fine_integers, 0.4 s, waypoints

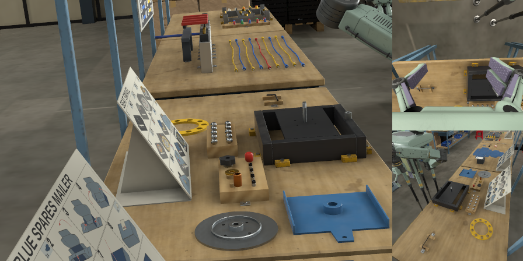R 329 -420 276, 0 0 -100, 0 100 0, 120. Base. Camera 776 1621 614, 8 -95 -29, -99 -6 -9
32914,-41956,27573,6,-31398,-20,11992,0,0,0

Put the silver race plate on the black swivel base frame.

32803,-41835,27693,-1,-31416,6,11997,5935,-5722,329
